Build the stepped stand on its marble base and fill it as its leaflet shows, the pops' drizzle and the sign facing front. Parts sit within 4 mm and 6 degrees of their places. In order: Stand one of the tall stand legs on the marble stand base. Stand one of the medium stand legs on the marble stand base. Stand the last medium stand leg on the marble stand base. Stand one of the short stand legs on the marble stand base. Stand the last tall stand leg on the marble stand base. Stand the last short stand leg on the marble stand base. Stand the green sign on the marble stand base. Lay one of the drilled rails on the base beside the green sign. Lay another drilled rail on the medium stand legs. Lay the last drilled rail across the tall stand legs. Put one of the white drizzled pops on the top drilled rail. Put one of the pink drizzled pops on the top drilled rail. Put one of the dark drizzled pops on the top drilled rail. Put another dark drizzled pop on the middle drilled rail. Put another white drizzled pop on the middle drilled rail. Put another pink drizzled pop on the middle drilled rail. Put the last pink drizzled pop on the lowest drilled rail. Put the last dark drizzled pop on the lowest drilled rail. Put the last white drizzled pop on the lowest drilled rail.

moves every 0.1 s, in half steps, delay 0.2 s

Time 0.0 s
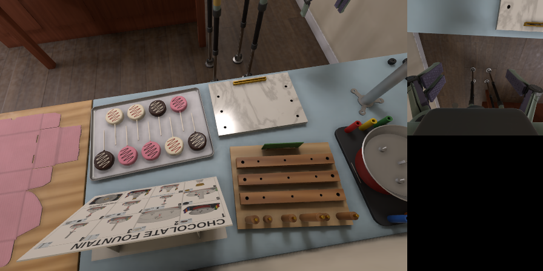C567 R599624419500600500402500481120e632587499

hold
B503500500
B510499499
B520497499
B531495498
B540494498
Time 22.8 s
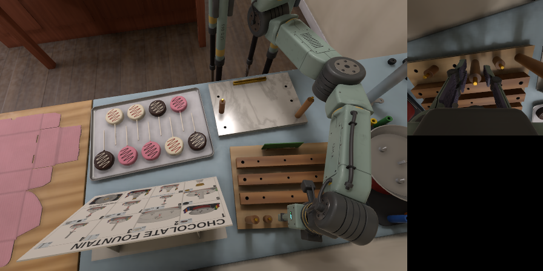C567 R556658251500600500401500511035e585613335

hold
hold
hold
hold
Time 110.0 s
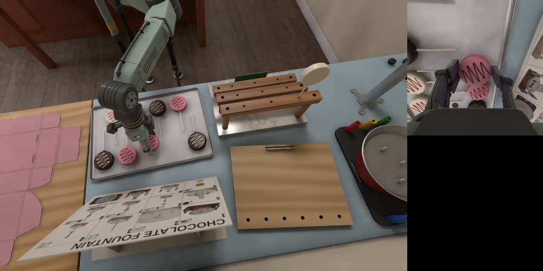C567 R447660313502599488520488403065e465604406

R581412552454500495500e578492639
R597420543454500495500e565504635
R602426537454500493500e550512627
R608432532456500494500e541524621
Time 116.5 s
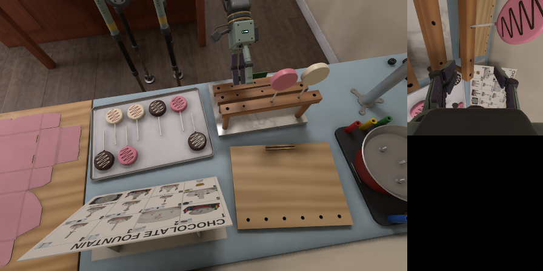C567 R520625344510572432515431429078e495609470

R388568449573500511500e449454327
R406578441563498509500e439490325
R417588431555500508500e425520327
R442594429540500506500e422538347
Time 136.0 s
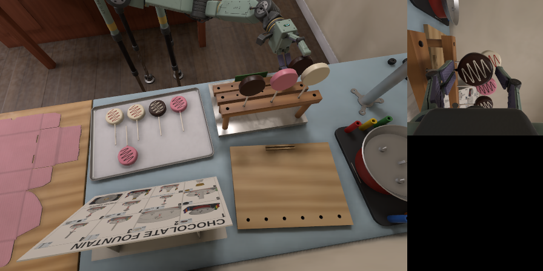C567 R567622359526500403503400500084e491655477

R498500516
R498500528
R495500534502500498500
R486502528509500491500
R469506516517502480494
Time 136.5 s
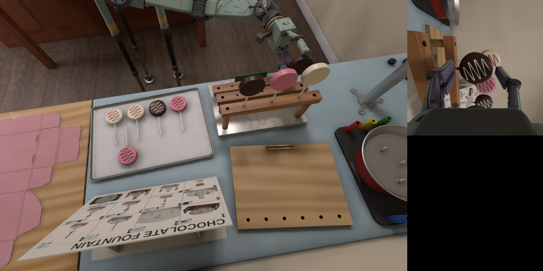C567 R567622363526501403503400500084e490657481

R447512504527504468500e500480542
R428518497537506457500e501468551
R412522491544510450500e501458549
R403526488548514447500e505450537
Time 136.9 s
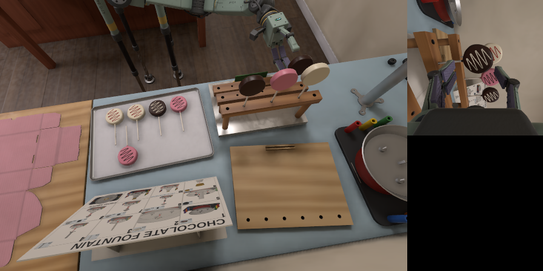C567 R559624366526511404485402485078e490653490

R401526485548518449500e506444529
R401526487546522450500e507440521
R399526485546526450500e508434511
R399526485548528450500e510430499
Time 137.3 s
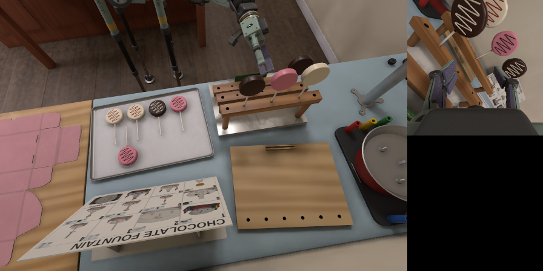C567 R539629363524533409448425459078e491642497

R397526485548532452500e510422489
R397526487547536454500e511424479
R399526487545540458500e509422469
R401528485544542460500e508430461
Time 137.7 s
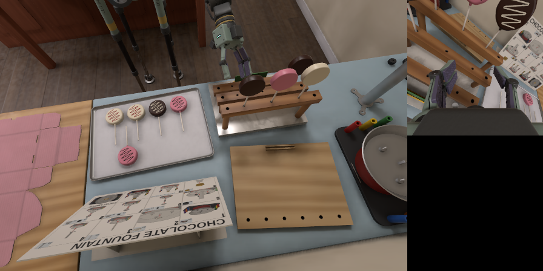C567 R517635360522554419418465455078e493626495

R397522485544546460500e506424448
R399524487544546464500e503428440
R399526487543550468500e500436431
R401526487541552472500e497444427
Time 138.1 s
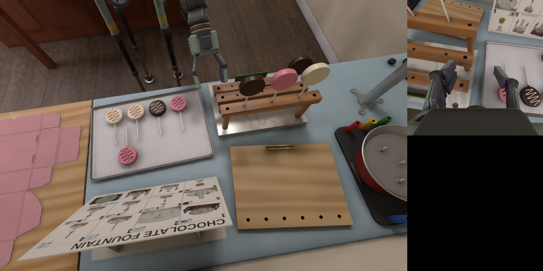C567 R496640358518572433402504478078e494611485

R401524487540554474500e494450420
R399522487540556476500e491456412
R399524487539558480500e488466407
R401524487537558483500e484474407
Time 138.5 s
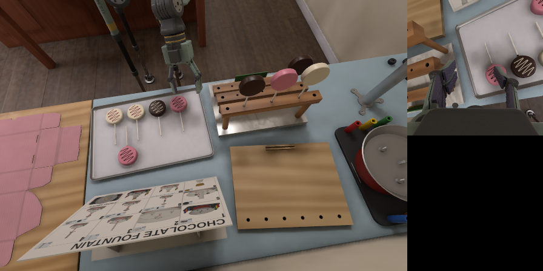C567 R474646355513586451406526521078e493601468

R399524487537560485500e478484400
R399524487536562487500e473490395
R397526489535564493500e469500394
R399526489533564497500e467510398
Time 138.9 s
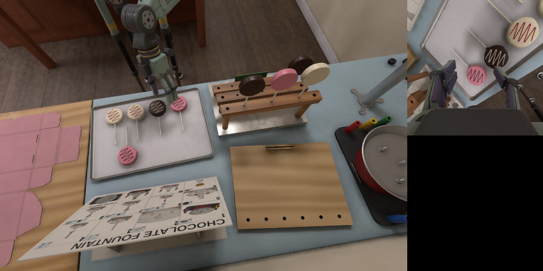C567 R453651352508596472428525565078e488596448

R407528488530560500500e464516404
R421530490526552502500e464520416
R440534493518540503500e473522437
R464532497510524501500
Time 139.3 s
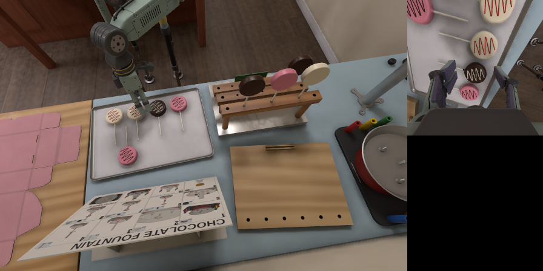C567 R433657350502600493465507593078e481599428

R484520498504510501500
hold
R500500500
hold
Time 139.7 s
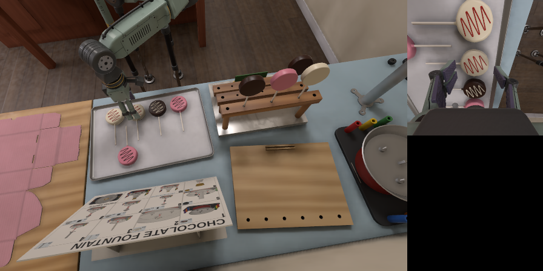C567 R426662349501600500480500598078e479602422

R500502500
R500518500
R500536500
R500544498
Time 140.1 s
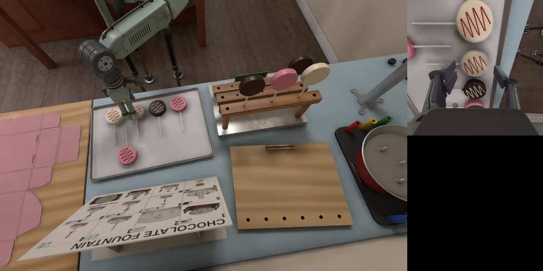C567 R426662349501600500480500598078e479603422

R500538498e502514498
R500522500
R500508500
hold
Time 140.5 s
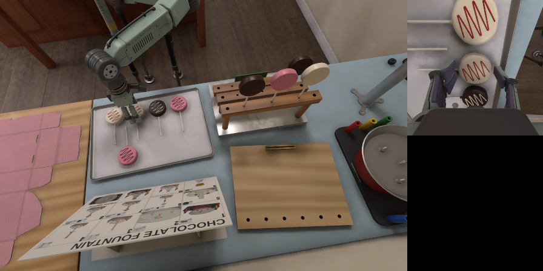C567 R426671349501600500480500598078e480606422

R500500500500502502484
hold
R500500500500500500500
hold
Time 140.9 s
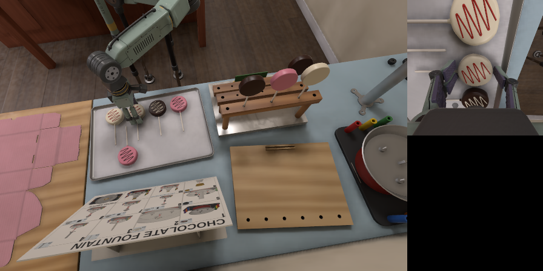C567 R426671349500600500481500598073e480606422

hold
hold
hold
hold
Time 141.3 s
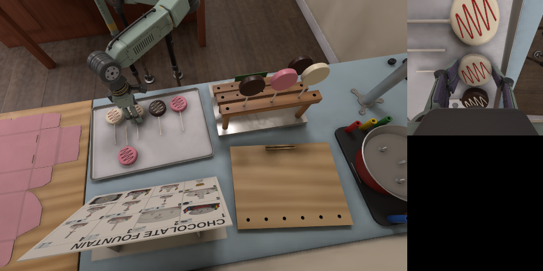C567 R426671349500600500481500598066e480606422

R500482500500498500500
R502464500496492499500
R508448499488476498500
R516440500482462499500e511460538
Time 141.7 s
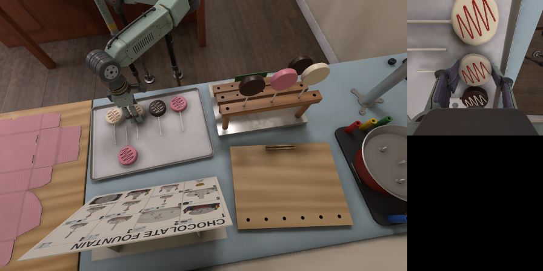C567 R426668349500600499479501598066e480606422

R530432500475448502500e519456560
R546430503469438505500e525458577
R560436505466434509500e534490582
R566442506466436513500e538516583
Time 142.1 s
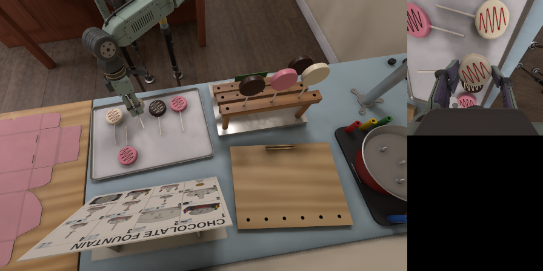C567 R432654349503598482446517582065e483596434

R574448505465438517500
R580450506465438519500
R586454509464440523500
R588456509464440527500e521526592
